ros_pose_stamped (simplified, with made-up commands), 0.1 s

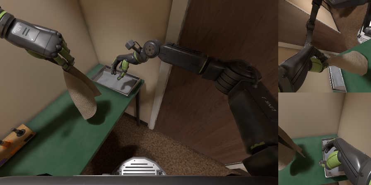R 511 115 168, -37 49 -79, 79 61 1, 32, tips 15 23 124, 23 70 125, 6 70 125, -10 40 66, -21 39 60. L 395 242 319, 36 -8 -93, 20 98 0, 0, tips 15 -41 124, 25 -50 126, 6 -51 125, -10 -43 56, -22 -42 51. Base. Head 0 52. Camera 98 2 553, 62 0 -79, 0 -100 0
right_pose: {position: {x: 0.5107, y: 0.1146, z: 0.1676}, orientation: {x: -0.414, y: -0.851, z: -0.146, w: 0.289}}
right_gripper: {position: 0.0322}
right_thumb: {thumb_x: 0.0148, thumb_y: 0.0231, thumb_z: 0.1245}
right_index: {index_x: 0.0235, index_y: 0.0703, index_z: 0.1252}
right_middle: {middle_x: 0.0060, middle_y: 0.0705, middle_z: 0.1250}
right_ring: {ring_x: -0.0098, ring_y: 0.0401, ring_z: 0.0657}
right_little: {little_x: -0.0214, little_y: 0.0389, little_z: 0.0596}
left_pose: {position: {x: 0.3950, y: 0.2422, z: 0.3187}, orientation: {x: 0.098, y: 0.978, z: -0.021, w: 0.186}}
left_gripper: {position: 0.0000}
left_thumb: {thumb_x: 0.0148, thumb_y: -0.0406, thumb_z: 0.1242}
left_index: {index_x: 0.0247, index_y: -0.0502, index_z: 0.1257}
left_middle: {middle_x: 0.0065, middle_y: -0.0514, middle_z: 0.1250}
left_ring: {ring_x: -0.0103, ring_y: -0.0432, ring_z: 0.0559}
left_little: {little_x: -0.0219, little_y: -0.0416, little_z: 0.0507}
base: {forward: 0.0000, left: 0.0000, turn_left: 0.000}
head: {pan: 0.001, tilt: 0.906}

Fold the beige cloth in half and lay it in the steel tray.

right_pose: {position: {x: 0.5105, y: 0.1146, z: 0.1676}, orientation: {x: -0.414, y: -0.851, z: -0.146, w: 0.289}}
right_gripper: {position: 0.0323}
right_thumb: {thumb_x: 0.0150, thumb_y: 0.0232, thumb_z: 0.1245}
right_index: {index_x: 0.0237, index_y: 0.0704, index_z: 0.1251}
right_ring: {ring_x: -0.0099, ring_y: 0.0401, ring_z: 0.0657}
right_little: {little_x: -0.0211, little_y: 0.0388, little_z: 0.0592}
left_pose: {position: {x: 0.3953, y: 0.2424, z: 0.3188}, orientation: {x: 0.098, y: 0.978, z: -0.021, w: 0.186}}
left_thumb: {thumb_x: 0.0164, thumb_y: -0.0519, thumb_z: 0.1195}
left_index: {index_x: 0.0222, index_y: -0.0431, index_z: 0.1229}
left_middle: {middle_x: 0.0055, middle_y: -0.0458, middle_z: 0.1220}
left_ring: {ring_x: -0.0104, ring_y: -0.0434, ring_z: 0.0558}
left_little: {little_x: -0.0215, little_y: -0.0416, little_z: 0.0506}
head: {pan: -0.001, tilt: 0.905}
